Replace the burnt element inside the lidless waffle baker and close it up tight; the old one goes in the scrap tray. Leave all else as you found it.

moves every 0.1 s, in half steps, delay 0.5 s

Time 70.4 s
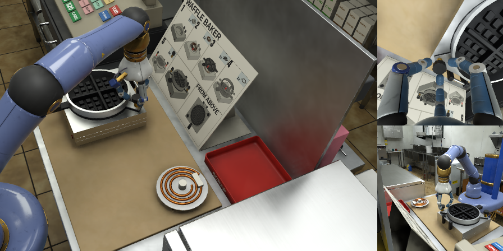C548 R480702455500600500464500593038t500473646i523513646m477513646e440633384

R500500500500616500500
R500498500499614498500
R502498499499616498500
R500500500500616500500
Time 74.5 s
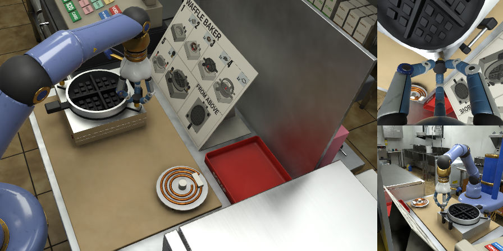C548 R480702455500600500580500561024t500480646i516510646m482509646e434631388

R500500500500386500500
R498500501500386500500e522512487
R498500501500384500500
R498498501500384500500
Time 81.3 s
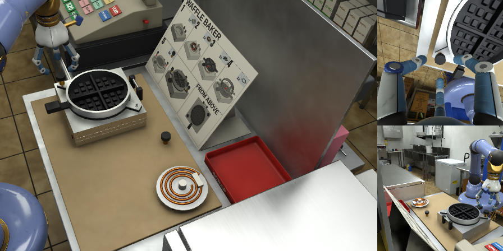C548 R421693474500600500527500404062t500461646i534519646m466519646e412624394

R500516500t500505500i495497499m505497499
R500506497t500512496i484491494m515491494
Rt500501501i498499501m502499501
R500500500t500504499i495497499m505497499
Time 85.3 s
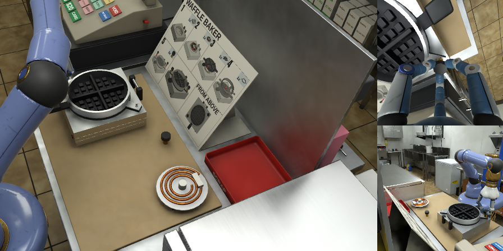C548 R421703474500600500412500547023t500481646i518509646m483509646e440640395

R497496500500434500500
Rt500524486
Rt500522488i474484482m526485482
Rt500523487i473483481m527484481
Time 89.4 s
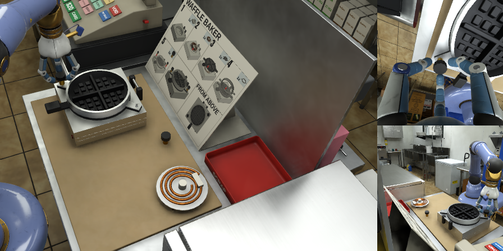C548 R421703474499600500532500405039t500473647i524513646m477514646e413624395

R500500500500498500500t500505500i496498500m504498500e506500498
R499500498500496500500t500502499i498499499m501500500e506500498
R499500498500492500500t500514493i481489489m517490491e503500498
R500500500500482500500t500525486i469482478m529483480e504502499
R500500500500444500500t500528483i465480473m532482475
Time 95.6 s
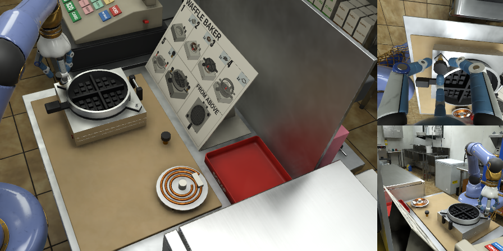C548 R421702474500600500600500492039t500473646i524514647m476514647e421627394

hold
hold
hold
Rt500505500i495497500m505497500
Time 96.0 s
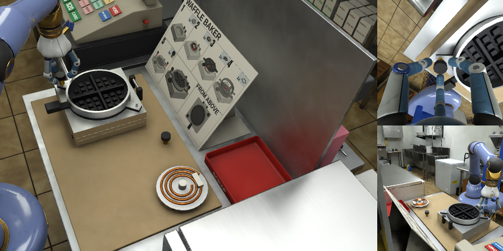C548 R421702474500600500558500419039t500473646i524514647m476514647e415625395

hold
Rm505497500
Rt500505500i495497500m505497500
R499500498500498500500t500501500i498499499m502499499
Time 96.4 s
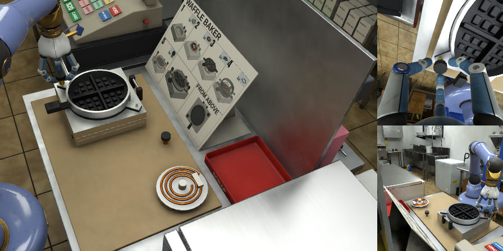C548 R421702474499600500532500405039t500473646i524514647m476514647e414625395

R499500498500496500500t500511495i485491492m515491492
R500500500500492500500t500524486i470482478m530482478
R500500500500482500500t500532479i461478467m538478467
R500498500500444500500t500532479i462477466m538478466
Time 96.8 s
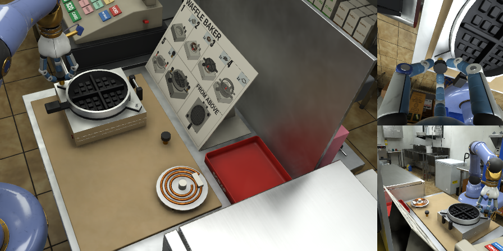C548 R421702474499600500532500405029t500478646i519512647m481511647e414625395

R500498500500406500500t500533477i461476463m540477463
R500498500500388500500t500533477i461475462m540477462
R499498498501384502500e525508494
R500496500501386502500
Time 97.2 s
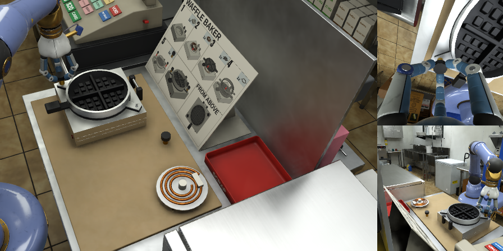C548 R421702474500600500537500407023t500480645i517511646m483510646e414625395

R500496500500384500500
R500496500500384500500e528512498
R500496500501384502500
R500496500501386502500
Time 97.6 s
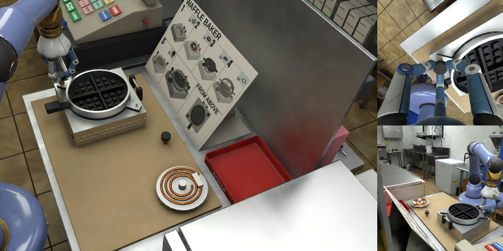C548 R421703474500600499588500452022t500481645i516511645m484510646e417625394

R500496500500386500500e530516501
R500496500498384501500
R500496500498384501500
R500496500500384500500e531522502
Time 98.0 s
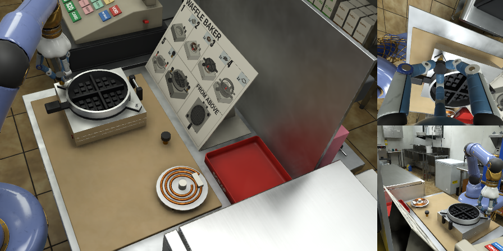C548 R421703474500600500593500536022t500481645i516511645m483510645e423628394

R499496498500386500500
R500496500500384503500i462474462m541477462
R500496500498386501500
R499496498500386500500e529528506
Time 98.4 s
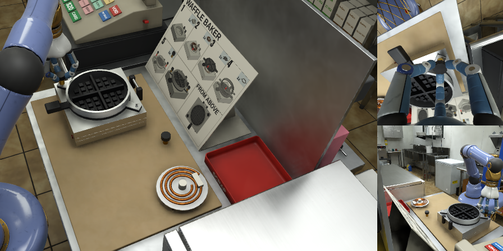C548 R421702474500600500533500594022t500481645i516511645m484509645e429631394

R499496498500384500500
R499496498500384500500
R499496498500386500500e523530508
R499496498500386500500
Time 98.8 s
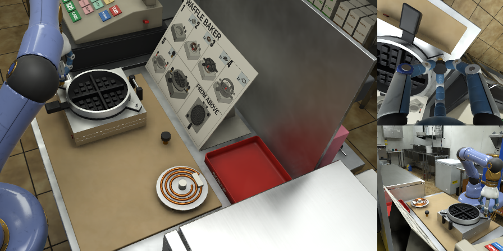C548 R421702474500600500450500586022t500481645i516511645m484510645e435636394

R499496498500384500500
R499496498500384500500e520530511
R500496500500392500500
R500496500500434500500
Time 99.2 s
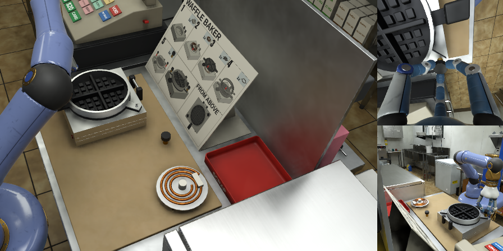C548 R421702474500600500402500518022t500481645i516510645m484510645e441641395

R500496500500478500500
hold
hold
Rt500526484i468479474m533481474
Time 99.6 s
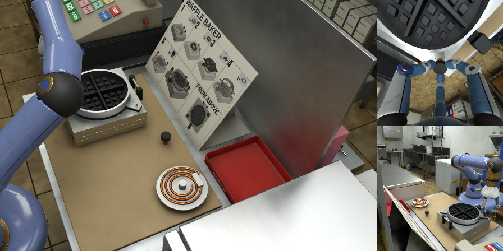C548 R421702474499600500423500437022t500481645i516511645m484510645e446648397

R500496500502504499500t500510496i488491494m513492494
R502496499502508499500t500499500i500500501m500500501
R502496499500516500500t500499500i501500500m499500500
R502498499500552500500t500499499i501501499m499500499e494490499
R500500500500594500500t500498499i501501499m499500499
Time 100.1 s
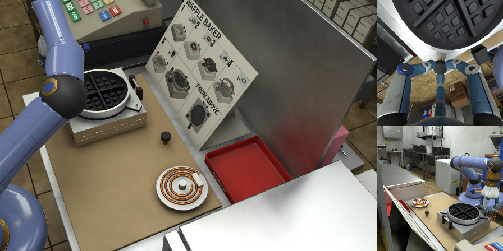C548 R421702474499600500436499423022t500481645i516511645m484510645e447650398

R499500498500612500500t500497500i502502499m498500499
R499500498498614501500t500497500m498500499e478472493
R500500500498614501500t500499500i501501500
R500498500500616500500t500499500i502501500m497501500e477474495
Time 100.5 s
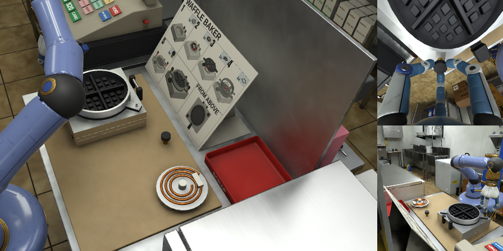C548 R421702474500600500428500431027t500479646i519511647m482512647e447649397

R499498498500616500500t500499501i502501501m497501501
R500500500500616500500t500498501m497501501
R500498500500616500500t500498501i502500501m498501501e475474496
R500498500500614500500
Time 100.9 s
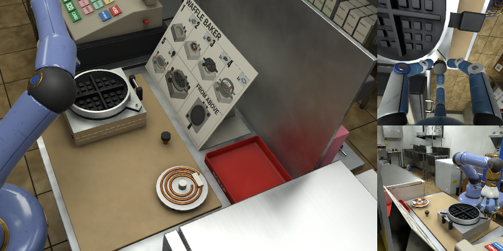C548 R421702474500600500400500506032t500476645i521513646m480512645e443644396

R500500500500614500500
R500500500500616500500e473478497
R500498500500616500500t500499500
R502498499500616500500
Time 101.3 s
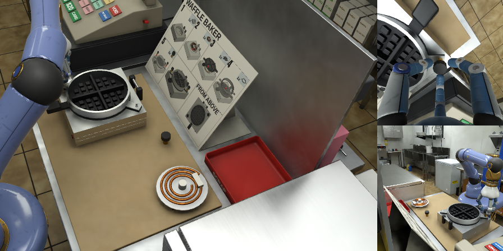C548 R421702474500600500441500581036t500474646i522514646m478513646e437638394

R499498498500614500500
R499500498500614500500e474486499
R500500500500614500500
R500500500500616500500
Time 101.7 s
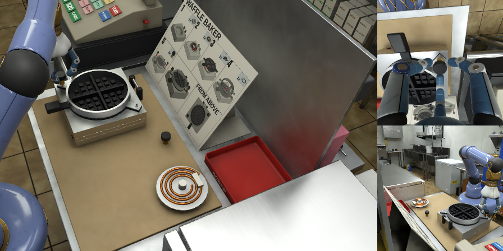C548 R421702474500600500524500597037t500474646i523513647m477513646e431633394

R500498500500616497500
R502498499499616498500e478490501
R500498500500616500500
R500500500500616500500
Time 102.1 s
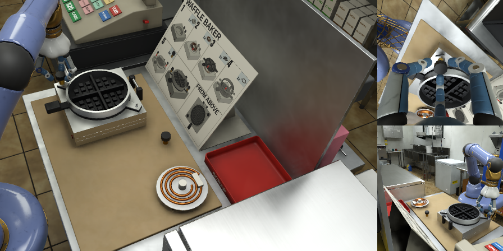C548 R421702474500600500589501545038t500473646i523513647m477513646e425629394

R499500498500614497500
R500500500500606497500
R500500500500566500500
R500498500500524500500
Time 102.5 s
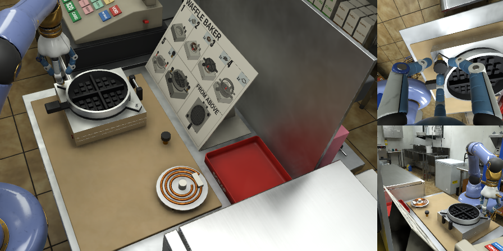C548 R421702474500600500592500460038t500473646i523513647m477513646e419626394

R500498500500504500500
Re506502498
hold
hold
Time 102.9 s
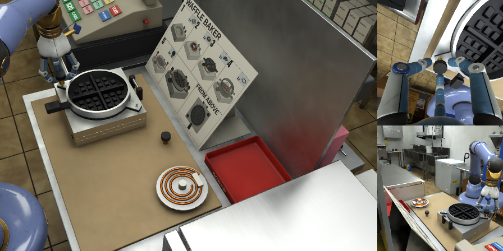C548 R421702474500600500536500407038t500473646i523513647m477513646e414624395

Rt500502500i497499500m502499500
Rt500507500i496498500m504498500
R502500499500498500500t500509500i495497500
Rt500504500i496497500m504497500
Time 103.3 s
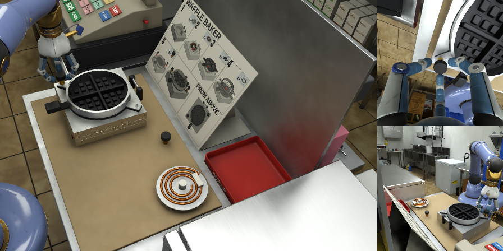C548 R421702474500600500531500405038t500473646i523513647m477513646e414624395

R500500500500498500500t500499500i495497500m504497500
R499500498500496500500t500501500i499499500m500499500
R499500498500492500500t500516493i482489489m517490490
R500500500500482500500t500530484i467481475m532482476
R500500500500446500500t500536476i459477463m539478465
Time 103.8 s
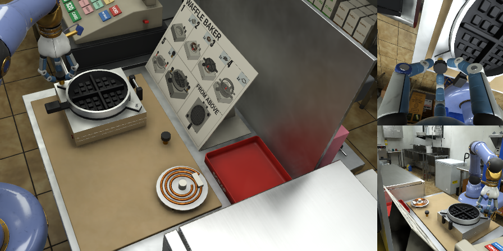C548 R421702474500600500532500405030t500478646i520512647m480512647e414624395

R499498498500406500500t500530481i465479471m534481473
R500498497500388500500t500525486i470481478m530484479
R500498497500386500500t500527484i468478474m533483476e529510496
R502498499500386500500t500530481i465476469m536482471
